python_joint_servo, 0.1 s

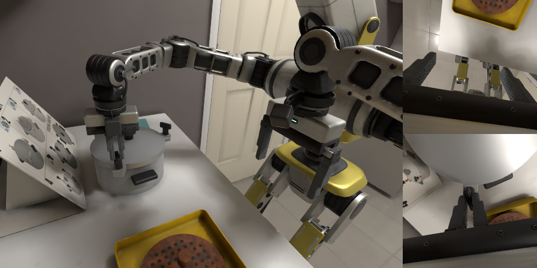R joints 101 29 -100 69 -80 89 -39, 551 -181 165, 1 0 -100, -98 20 -1, 11. L joints 105 42 -77 123 -68 102 -95, 319 130 255, 0 0 -100, 0 -100 0, 110. Torso joints 324. Base. Camera 638 317 501, -49 -72 -49, -85 52 7
right.servo_j([1.757, 0.507, -1.741, 1.212, -1.393, 1.550, -0.681])
right.gripper.move(0.011)
left.servo_j([1.837, 0.732, -1.350, 2.144, -1.182, 1.788, -1.665])
left.gripper.move(0.110)
torso.move(0.324)
base.move(0.000, 0.000, 0.000)

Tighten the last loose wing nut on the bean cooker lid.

right.servo_j([1.751, 0.507, -1.746, 1.207, -1.387, 1.543, -0.655])
right.gripper.move(0.000)
left.servo_j([1.837, 0.731, -1.350, 2.141, -1.182, 1.789, -1.666])
